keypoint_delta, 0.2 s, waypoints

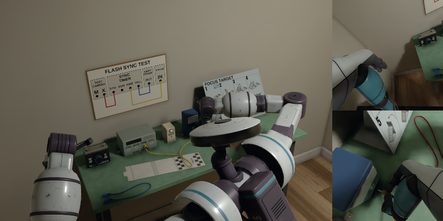R 119 1124 1633, -59 80 5, 75 53 41, 0, tips 25 43 133, 27 68 136, 9 56 79. L -436 836 959, 0 100 0, 72 0 -69, 119, tips 22 14 152, 30 -130 154, 6 -130 154. Base. Camera 1162, -3 50 86, 100 6 0

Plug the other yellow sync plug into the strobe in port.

R495503510497497498504502501t502508496i502491495m500500500 L500500500 B500500500
